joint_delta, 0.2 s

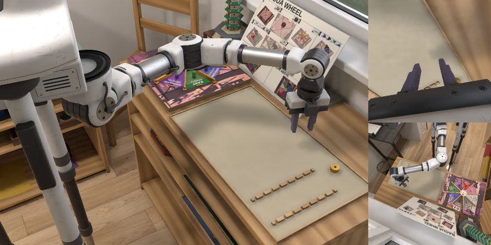R joints -37 84 83 82 97 97 -125, 825 -40 83, -1 1 -100, 99 -17 -1, 40. Torso joints 606. Base. Camera 243 -871 939, 19 74 -65, 96 -29 -4

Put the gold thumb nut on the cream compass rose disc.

R599508501412502488489500 B500500500
